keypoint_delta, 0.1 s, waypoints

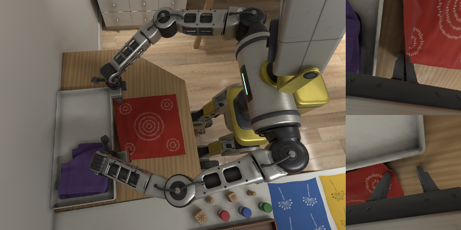R -192 869 393, 0 100 0, -14 0 99, 58. L -140 866 89, 23 96 17, 96 -25 14, 2. Base. Camera 1688, 8 94 32, 100 -8 0

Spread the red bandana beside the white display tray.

R498498508501500498501501498 L501499500495502500503500501 B500500500
